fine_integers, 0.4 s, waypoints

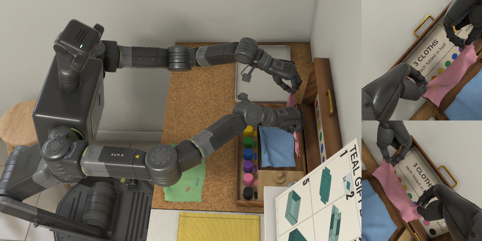R 779 -17 178, 37 0 -93, 84 43 33, 0, tips 15 42 123, 23 56 125, 6 56 124, -10 43 56, -22 42 51. L 780 162 181, 37 0 -93, -90 26 -36, 0, tips 16 -41 123, 24 -54 125, 7 -53 125, -10 -43 56, -22 -42 51. Base. Camera 602 -1018 1433, -12 63 -77, 99 9 -8
77852,-1708,17787,15024,23738,2870,0,1545,4178,12301,2309,5556,12503,594,5574,12430,-991,4310,5588,-2201,4233,5054,78034,16244,18052,-17201,22409,-3279,0,1608,-4150,12327,2358,-5391,12513,654,-5343,12457,-1050,-4273,5626,-2184,-4187,5121,0,0,0

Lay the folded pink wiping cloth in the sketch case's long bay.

79137,-1786,13939,14983,23674,2905,0,1575,4855,12068,2236,5158,12369,628,5348,12287,-1011,4258,5622,-2166,4237,5040,78751,16167,14243,-17195,22391,-3284,0,1608,-4959,12024,2261,-4956,12362,598,-5029,12315,-1071,-4296,5595,-2141,-4186,5118,-2,2,-2
